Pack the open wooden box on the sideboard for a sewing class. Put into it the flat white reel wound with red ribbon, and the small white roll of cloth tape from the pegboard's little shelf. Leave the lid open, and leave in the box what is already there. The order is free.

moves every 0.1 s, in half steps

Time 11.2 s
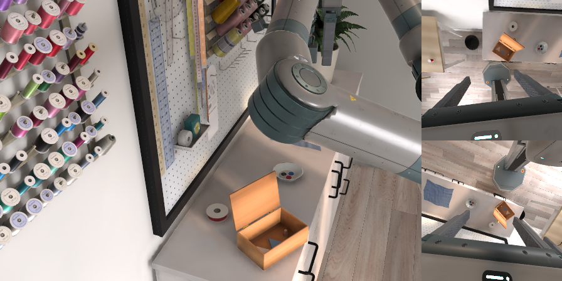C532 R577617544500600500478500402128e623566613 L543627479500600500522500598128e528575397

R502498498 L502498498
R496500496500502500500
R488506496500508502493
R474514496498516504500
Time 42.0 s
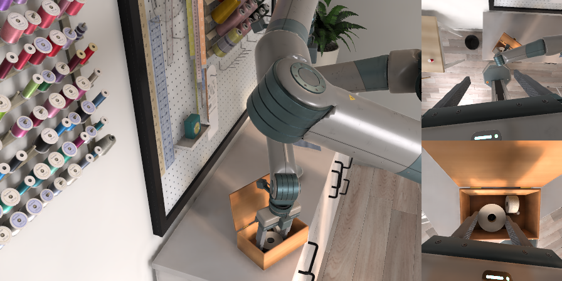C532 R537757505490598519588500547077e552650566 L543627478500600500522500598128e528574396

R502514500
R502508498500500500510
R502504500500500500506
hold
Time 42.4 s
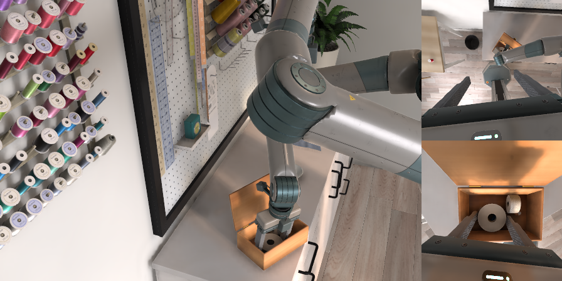C532 R537759505490598519588500547083e553652565 L543626478500600500522500598128e528574396

hold
hold
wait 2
R502484500
R502468500
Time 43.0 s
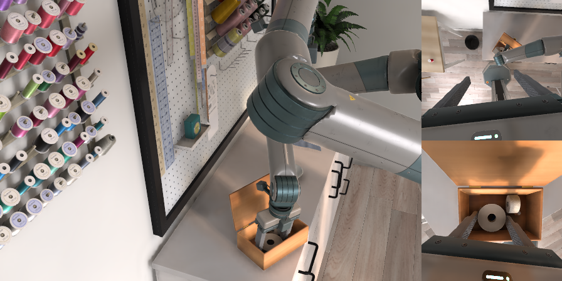C532 R537758505490598519588500547083e553651566 L543627478500600500522500598128e528574396

R502442498
R506420500500500500507e492446512
R520400502e494432520
R536392505500500500509e496426522
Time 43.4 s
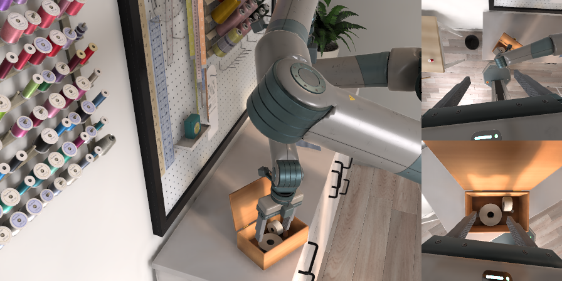C532 R539743505490598519588500547099e552643568 L543626478500600500522500598128e528574396

R554390505
R564394507500500500508
R564400507
R560412507500500498503e504444516
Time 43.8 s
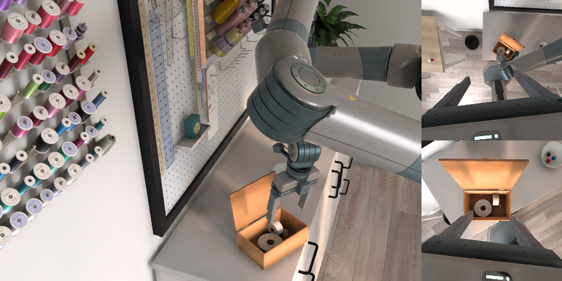C532 R549725506489598518588501548110e552631573 L543626478500600500522500598128e528574396

R546432505
R532454502
R518474502
hold
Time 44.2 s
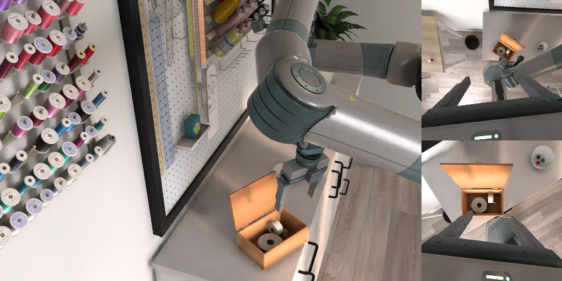C532 R554717507490598518588500548110e553625574 L543626478500600500522500598128e528575396

hold
hold
hold
hold
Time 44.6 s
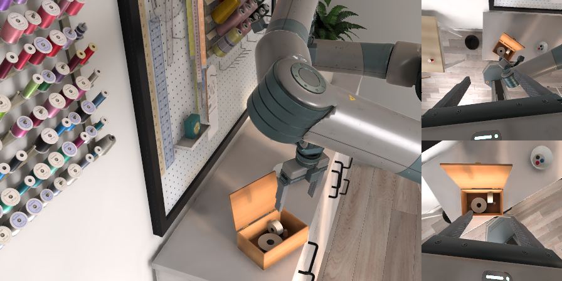C532 R554717507490598519588500548110e553624574 L543626478500600500522500598128e528575397

hold
hold
hold
hold
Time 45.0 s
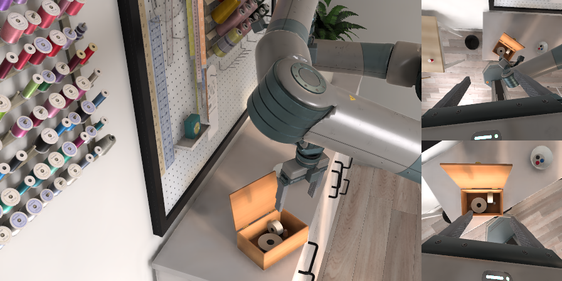C532 R554717507490598519588500548110e553624574 L543626478500600500522500598128e528574397

done
